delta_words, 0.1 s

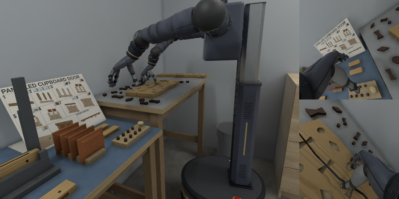R -14 254 1312, 25 97 -7, -93 26 27, 67, tips 13 -2 124, 20 42 64, 2 118 125, -14 111 119, -21 38 55. L -124 161 865, 0 100 0, 95 0 -30, 96, tips 15 12 123, 21 -106 124, 4 -106 125, -13 -107 122, -28 -104 102. Base. Camera 1133, -1 27 96, 100 5 0

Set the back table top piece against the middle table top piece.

R right 2 near 1 tipaway 0 open 2t500500500i500500500m501503498r498510495l500500500 L right 0 B500500500
